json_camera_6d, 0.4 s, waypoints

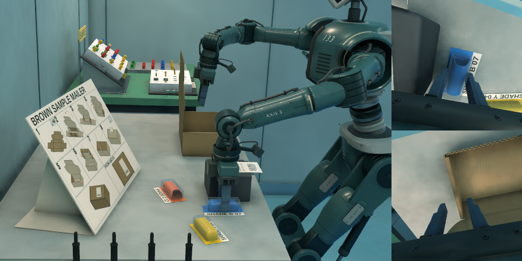R 20 -109 1943, -18 94 28, 8 30 -95, 40. L 71 182 1369, -4 95 31, 11 31 -95, 36. Base. Camera 1398, 4 -95 -30
{"right": {"position": [0.020, -0.109, 1.943], "rotation": [0.979, 0.151, 0.135, 0.084, 0.300, -0.950], "gripper": 0.040}, "left": {"position": [0.071, 0.182, 1.369], "rotation": [0.994, 0.001, 0.112, 0.106, 0.309, -0.945], "gripper": 0.036}, "base": [0.000, 0.000, 0.000]}

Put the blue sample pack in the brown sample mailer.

{"right": {"position": [0.020, -0.109, 1.943], "rotation": [0.979, 0.151, 0.135, 0.084, 0.300, -0.950], "gripper": 0.040}, "left": {"position": [0.073, 0.141, 1.353], "rotation": [0.994, 0.001, 0.112, 0.106, 0.309, -0.945], "gripper": 0.033}, "base": [0.000, 0.000, 0.000]}
